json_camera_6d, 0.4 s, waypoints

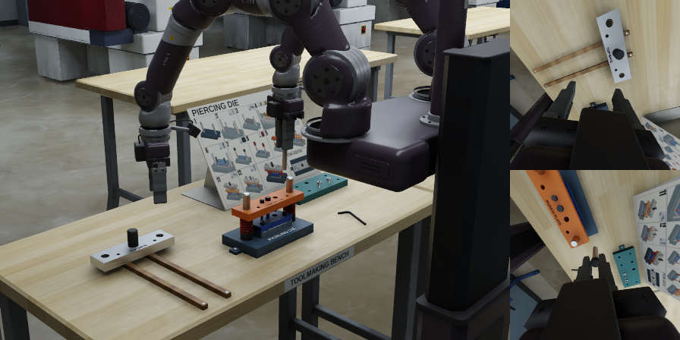R 76 -67 1770, 0 94 33, -57 -27 78, 16. L -216 48 1537, 0 94 33, -25 -32 91, 70. Base. Camera 736, 0 -94 -33
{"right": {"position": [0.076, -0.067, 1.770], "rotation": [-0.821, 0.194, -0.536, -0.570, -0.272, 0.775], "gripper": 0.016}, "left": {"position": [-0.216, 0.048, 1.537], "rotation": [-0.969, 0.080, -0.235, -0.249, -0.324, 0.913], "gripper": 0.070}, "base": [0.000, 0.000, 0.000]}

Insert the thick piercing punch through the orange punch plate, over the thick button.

{"right": {"position": [0.051, -0.033, 1.697], "rotation": [-0.721, 0.235, -0.653, -0.693, -0.233, 0.682], "gripper": 0.000}, "left": {"position": [-0.216, 0.048, 1.537], "rotation": [-0.969, 0.080, -0.235, -0.249, -0.325, 0.913], "gripper": 0.070}, "base": [0.000, 0.000, 0.000]}
